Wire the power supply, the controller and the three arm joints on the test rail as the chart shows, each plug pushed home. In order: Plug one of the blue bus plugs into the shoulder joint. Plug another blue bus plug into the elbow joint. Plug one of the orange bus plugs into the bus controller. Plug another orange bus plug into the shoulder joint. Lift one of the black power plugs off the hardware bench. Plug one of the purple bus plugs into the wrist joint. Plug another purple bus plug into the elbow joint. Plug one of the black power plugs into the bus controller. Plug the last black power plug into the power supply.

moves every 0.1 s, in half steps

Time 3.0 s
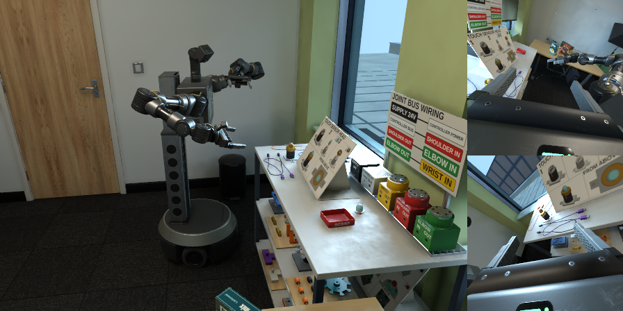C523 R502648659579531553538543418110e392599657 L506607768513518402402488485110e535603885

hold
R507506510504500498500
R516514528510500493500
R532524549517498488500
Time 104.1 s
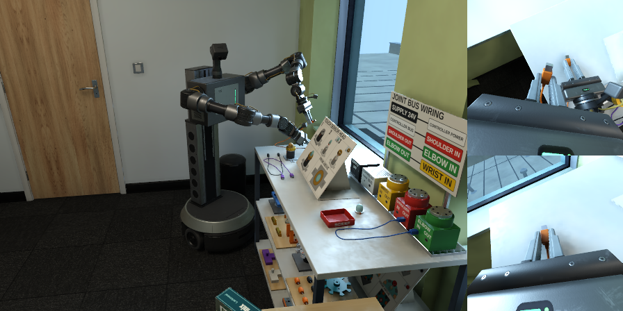C523 R618697753583553486483500401016e509639727 L613668779537590476447500415016e600584851

R483416490 L481458491496514495500
R460420472501504502500 L476452490495516493500
R435432454502506504500e462448440 L474446489494518492500e486468519
R420436445502508504500 L469444489493520490500e483466522
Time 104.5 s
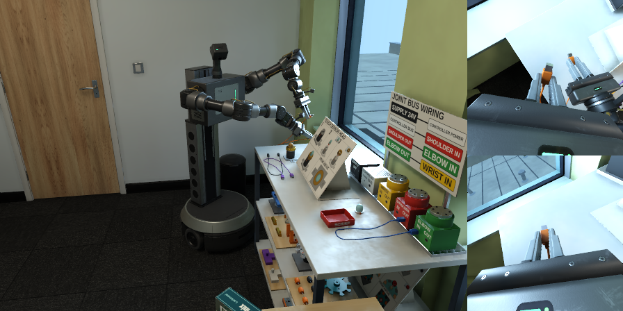C523 R610681748583554483480500402016e505629718 L609658777539587469438500422016e598579854

R416438445500508504500 L467444490492520491500e484468524
R416438447501506506500 L467444494492520491500
R418438450501506506500 L470446495490518491500
R418440450502506504500 L471452493490518491500
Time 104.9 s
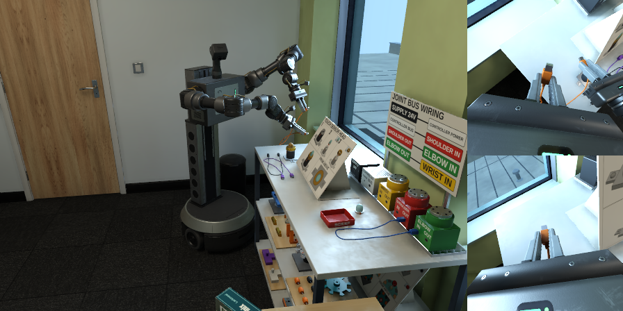C523 R593668737580556480476500403016e493619706 L602647776540582458428500431016e595573859

R415438449502506504500 L472456490490518491500
R415436449502506504500 L474460489490518491500
R416436451e432440464 L478462490488518492500
R415438454500504504500e427440466 L483468490485518491500
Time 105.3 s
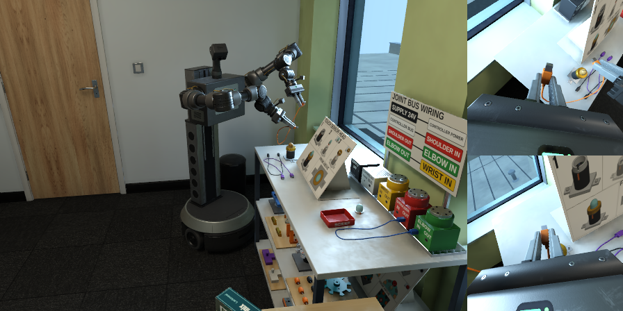C523 R576655727579557478472500404016e480609697 L597638774539576447419500441016e594571864

R415436454500504504500 L489474489485518491500
R414436452502504504500 L492478486485516491500
R414438452501504502500 L495482483486516493500
R413440450501504502500e406458477 L501488482486516493500
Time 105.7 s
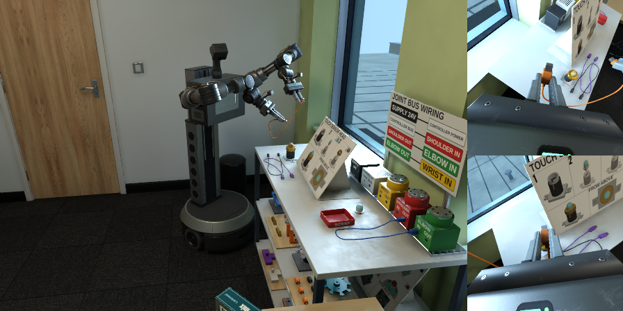C523 R559642717577559476470500405016e463600690 L595633771536568436413500451016e596573869

R415442449e393448485 L506492482486516493500
R417450448500502500500e387462485 L506496484487514495500
R422460450 L507498486490510496500
R443486457499500498500 L507500486491508495500
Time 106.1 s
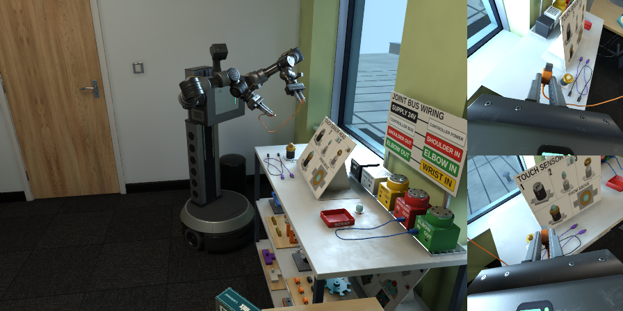C523 R542632707577558474469500405016e441593687 L596632768532560427409500459016e599579873

R466506467499498498500 L508502488492506497500
R488512481499498498500 L507502495495504498500
hold
L501500502
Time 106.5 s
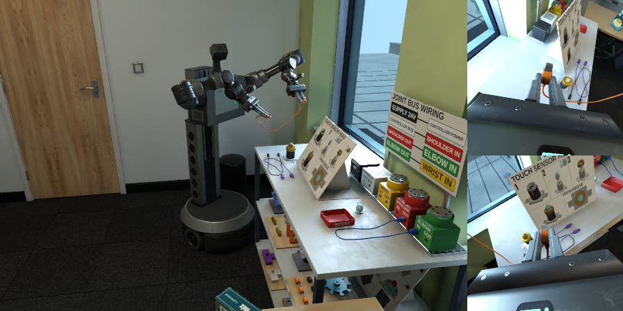C523 R538633702578557475470500405016e434597685 L598633766531557424407500462016e601582875

hold
hold
hold
R500500500
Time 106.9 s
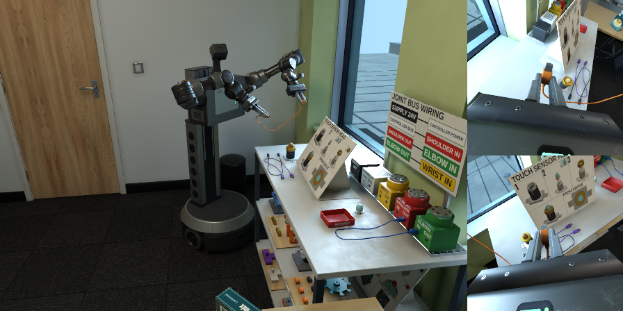C523 R538633702578557475469500405016e434597685 L597633766531557424407500462016e601583875

B500500497
B500500490
B500500482
B500500475
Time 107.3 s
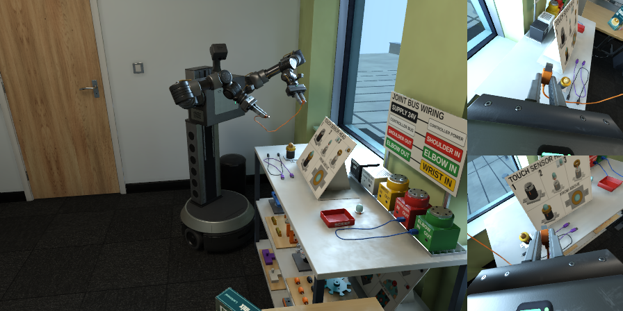C523 R534633700577557473467500406016e430597686 L596633763529557423406500465016e602583871

R497500497 L497498497 B500500468
B500500461
B500500455
L499500498 B500500449
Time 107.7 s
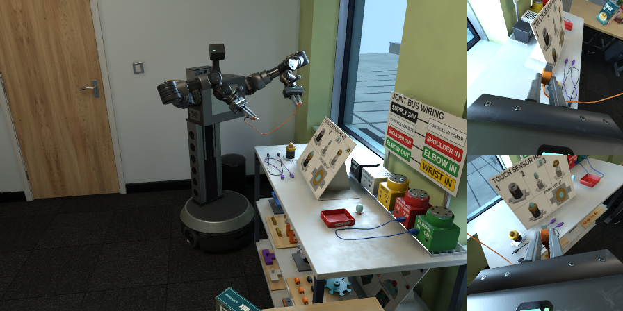C523 R518633692574557464456500410016e413597690 L586633747520557420403500476016e605582854

R497500499 B500500443
B500500438
L497500499 B500500434
R498498501500502500500 B500500429
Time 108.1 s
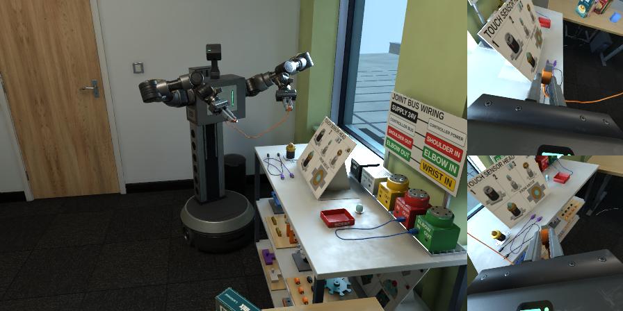C523 R491633684566557451440500420016e387597701 L568633725505557418400500494016e606582826

B500500425
L498498501 B500500423
R498500501 B500500420
B500500418
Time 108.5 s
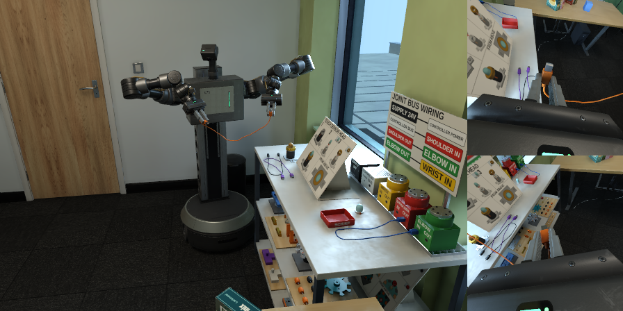C523 R455633681552557437423500436016e358596722 L539633703486557419402500517016e600582792

B500500416
B500500417
B500500418
B500500417
